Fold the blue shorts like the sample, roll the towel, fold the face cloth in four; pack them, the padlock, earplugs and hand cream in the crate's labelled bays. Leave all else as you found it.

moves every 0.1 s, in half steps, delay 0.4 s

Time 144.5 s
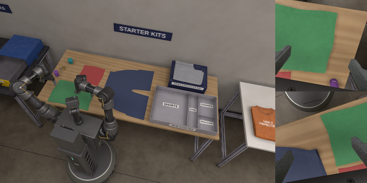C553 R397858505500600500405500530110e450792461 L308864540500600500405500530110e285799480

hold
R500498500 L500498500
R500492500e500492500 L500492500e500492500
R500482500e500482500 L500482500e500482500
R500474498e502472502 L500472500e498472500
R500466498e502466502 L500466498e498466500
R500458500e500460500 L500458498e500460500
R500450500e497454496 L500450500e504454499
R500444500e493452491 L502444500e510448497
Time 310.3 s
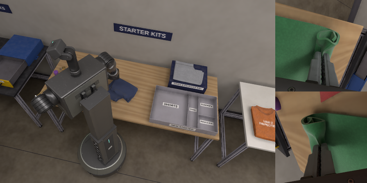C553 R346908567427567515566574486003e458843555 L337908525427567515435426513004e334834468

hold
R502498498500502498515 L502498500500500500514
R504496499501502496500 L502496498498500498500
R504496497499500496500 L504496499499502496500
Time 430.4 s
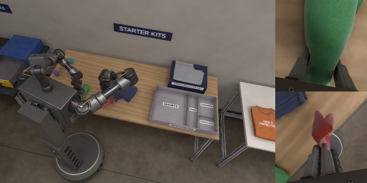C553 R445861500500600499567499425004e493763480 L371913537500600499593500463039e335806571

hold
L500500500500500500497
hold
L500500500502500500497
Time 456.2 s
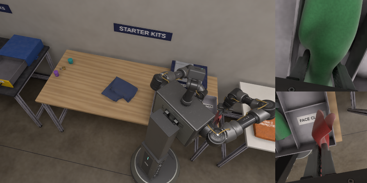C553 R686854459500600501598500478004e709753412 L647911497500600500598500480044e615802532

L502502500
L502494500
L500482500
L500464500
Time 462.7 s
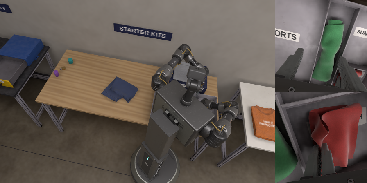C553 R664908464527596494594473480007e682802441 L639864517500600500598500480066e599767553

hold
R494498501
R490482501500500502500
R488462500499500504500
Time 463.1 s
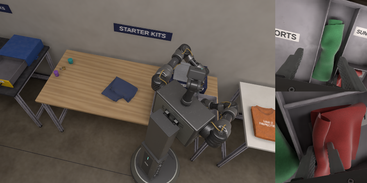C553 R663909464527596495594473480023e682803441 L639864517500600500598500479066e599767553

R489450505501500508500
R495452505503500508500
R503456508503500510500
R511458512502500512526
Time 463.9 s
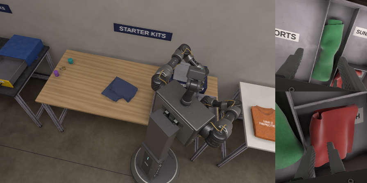C553 R661899465520598496596479480024e687795440 L639864517500600500598500480066e599767553

R531464524502500512500
R533466525502500512500
R535468527502500512500
R533470527502500512500e516472484
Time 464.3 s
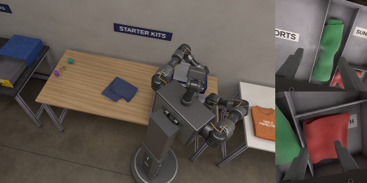C553 R665891469512599498597488480050e693789436 L639864517500600500598500480066e599767553

R522480517
hold
hold
R506510513500500500534
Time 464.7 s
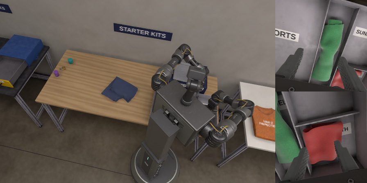C553 R671884474503600499598497480050e698783432 L639864517500600500598500480066e599767553

R513522526
R516528534
R515528536
R516528534
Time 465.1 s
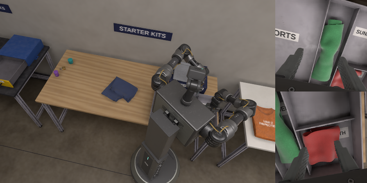C553 R674881477500600500598500480050e699781431 L639864517500600500598500480066e599767553

R516528532
R516526532502502498500
R516524530
R510514519
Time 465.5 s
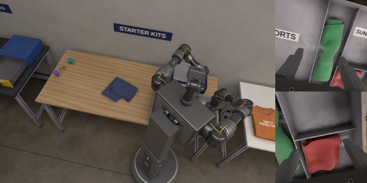C553 R677886483499600500598501480084e695784435 L639864517500600500598500480066e599767553

R505506509
hold
hold
hold
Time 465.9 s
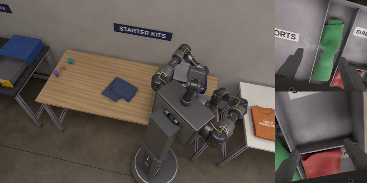C553 R681892490500600500598500479084e689789440 L639864517500600500598500480066e599767553

R497468494500500500492 L515496508500496500510
R493438489 L530492518500492502500
R489422488 L539488523499490504500
R483426488500498500500 L540488521499490504500
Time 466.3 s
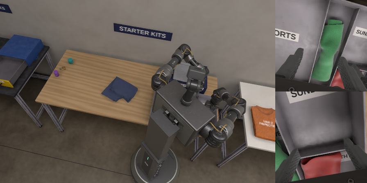C553 R681893490500600500598500479084e689789440 L639864517500600500598500480066e599767553

R475430489500494502500 L540488521502490502500e520486483
R469432492499490504500 L538490521502490502500
R460436497499486504500 L538490521500490502500
R454438498499482504500 L540490521500490502500
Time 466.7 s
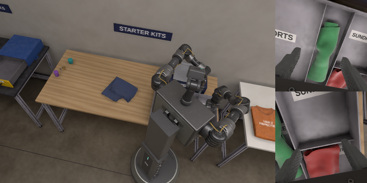C553 R679883489500600501598500479076e693782438 L644863520499600500599501484076e601766552

R445442501499480506500 L539490523502490502500
R447448501499482506500e486458512 L536490521502492502500
R466466501499488504500e493470507 L522492513500494502500
hold
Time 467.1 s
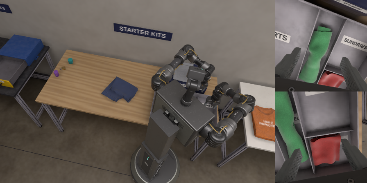C553 R672867487498600501599502487076e695771436 L653860525497600500600503492076e606764548

hold
hold
hold
B500500501
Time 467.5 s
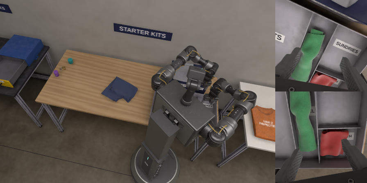C553 R664858487495600501600505498076e693765438 L659858529495600499600505497076e609763545

B500500505
B500500510
B500500516
B501500521
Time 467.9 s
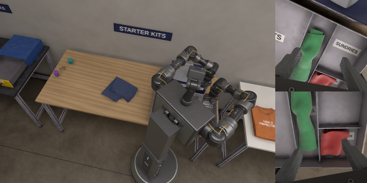C553 R664859487495600500600505498076e693765438 L659859529495600500600505497076e609763545

L498500502 B501500527
B501500532
B501500537
B501500542
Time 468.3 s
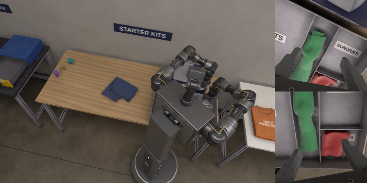C553 R662859489495600500600505500076e693765441 L656858531495600500600505499076e606763546

B501500547
R498500502 B501500551
L498500500 B501500556
B501500561
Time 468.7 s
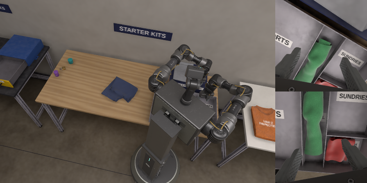C553 R654859499495600500599505510076e689765455 L644858539495600499599505510076e591763550

B502500565
B502500568
R498498500 L498500500 B502500571
B502500574
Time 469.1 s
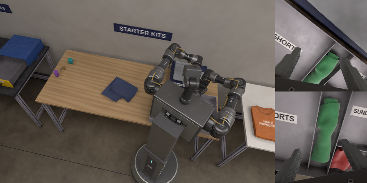C553 R643859509495600499597505523076e684765469 L627859548495600498597505522076e576763551

L498498500 B502500579
B502500581
B502500583
B502500585
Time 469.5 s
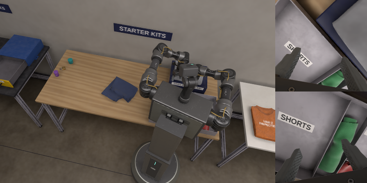C553 R621859523495600498590505543076e667765495 L597859557496600497590505543076e542763549

B502500587
B502500589
B502500591
L498500498 B502500592
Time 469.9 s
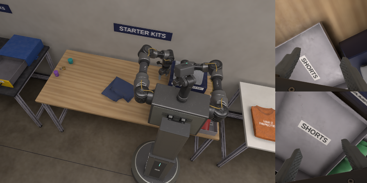C553 R594858532496600497577505563076e646765516 L563859560496600496578505563076e512763539

R498500498 B502500592
B502500592
B503500593
B503500592
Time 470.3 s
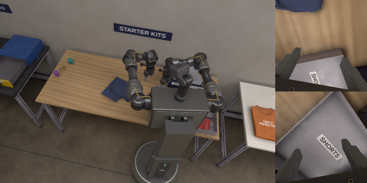C553 R564858535497600496559505581076e618765533 L527859554497600495559505580076e482763520

B502500591
B502500591
B502500589
B502500588
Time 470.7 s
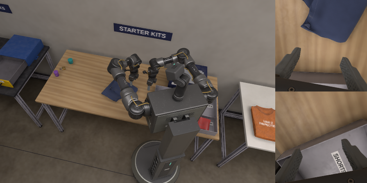C553 R537859531498600495539505592076e594765540 L497859541499600495539505592076e463763501

B502500585
B503500582
B502500580
B502500577
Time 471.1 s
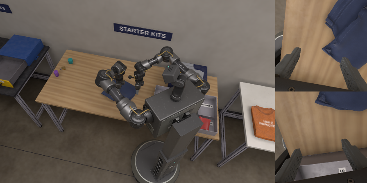C553 R506859517499600495511505599076e554765542 L464859515500600495512505599076e442763463

B502500574
L502498500 B502500570
B502500566
R502500502 B502500563
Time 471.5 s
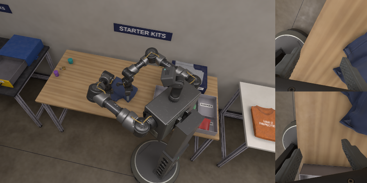C553 R484859500501600495488505599076e526765535 L444859488501600495488505599076e435763433

B501500558
B501500554
B501500549
B502500545
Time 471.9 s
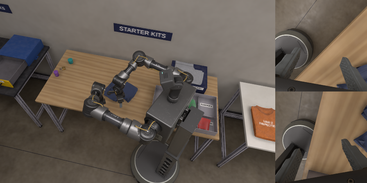C553 R471859483501600495471505595076e508765527 L433859466502600495471505596076e434763414

B501500539
R502500502 B501500535
L502500502 B501500529
R502498502 L502498502 B501500524
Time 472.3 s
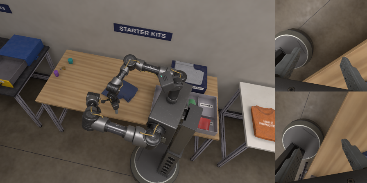C553 R462859467502600496456505590076e492765517 L427858444503600496456505590076e436763392

B500500519
L500500502 B500500513
R502500502 L502500502 B500500507
B503500503
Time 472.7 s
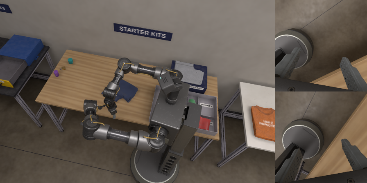C553 R457859455503600496446505584076e480765507 L425859428503600496447505585076e439763377

B511500501
B525500500
B539500500
B550500500
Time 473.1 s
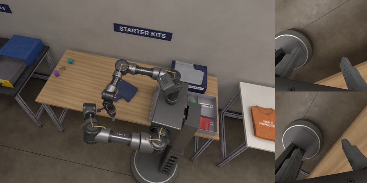C553 R456858452503600496444505582076e478765505 L425859423503600496444505583076e440764374

B556500500
B557500500
B553500501
B544500501
